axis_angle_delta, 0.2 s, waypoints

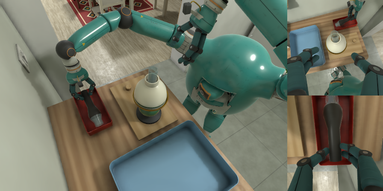R 520 -489 82, 8 17 -98, 92 -40 0, 26, tips 0 -23 146, 12 20 146, -12 22 147. L 311 -163 372, 43 -26 -86, -64 -76 -9, 83, tips 0 51 146, 12 -49 147, -12 -50 147. Base. Camera 744 -2 721, -49 -33 -81, -59 80 3

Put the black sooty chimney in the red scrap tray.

right position: -0.2 -0.5 -4.2; rotation: -0.91 0.41 -0.02 2.0; gripper: 1.2; thumb: 0.0 0.6 -0.2; index: 0.0 -0.3 -0.1; middle: 0.0 -0.5 -0.2
left position: 0.1 0.0 -0.1; rotation: 0.10 0.80 0.60 0.7; gripper: 8.4; thumb: 0.0 0.0 0.0; middle: 0.0 -0.1 0.0
base: 0.0 -0.1 0.0
